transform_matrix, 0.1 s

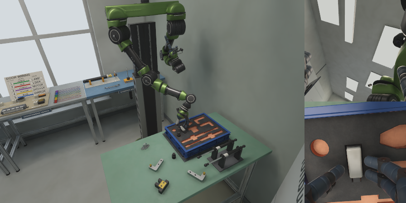R 464 96 101, 3 1 -100, -11 99 0, 30, tips 0 -25 145, 12 22 146, -12 22 146. L 183 128 672, 37 -37 85, -92 -9 37, 126, tips 0 75 145, 12 -74 147, -12 -74 147. Base. Camera 1339 -395 930, -82 25 -51, 33 94 -7
right matrix: -0.993 -0.112 0.029 0.464 -0.112 0.994 0.006 0.096 -0.029 0.003 -1.000 0.101; gripper: 0.030; thumb: 0.000 -0.025 0.145; index: 0.012 0.022 0.146; middle: -0.012 0.022 0.146
left matrix: 0.066 -0.925 0.375 0.183 0.923 -0.086 -0.374 0.128 0.378 0.371 0.848 0.672; gripper: 0.126; thumb: 0.000 0.075 0.145; index: 0.012 -0.074 0.147; middle: -0.012 -0.074 0.147
base: 0.000 0.000 0.000

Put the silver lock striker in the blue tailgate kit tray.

right matrix: -0.971 -0.193 0.139 0.464 -0.200 0.979 -0.040 0.093 -0.128 -0.067 -0.990 0.115; gripper: 0.019; thumb: 0.000 -0.020 0.144; index: 0.012 0.019 0.146; middle: -0.012 0.018 0.146
left matrix: 0.066 -0.925 0.374 0.183 0.923 -0.086 -0.374 0.128 0.379 0.370 0.848 0.673
